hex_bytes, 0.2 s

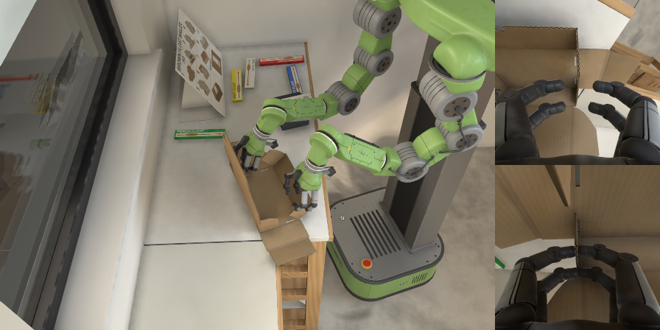R -127 1244 1039, -52 83 -18, 33 0 -94, 0, tips 18 -7 130, 18 6 130, -18 5 129, -18 -5 129. L 55 1185 841, -35 93 -12, 33 0 -94, 37, tips 18 28 131, 18 -25 131, -18 -25 131, -18 24 131. Base. Camera 1302, -6 76 64, 100 8 0

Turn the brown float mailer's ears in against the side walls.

800800800800800800FFF80080080080080080080080080080080080080280080D8037F0800C0280081E8128008597DE8008627E18007A67E3800800800
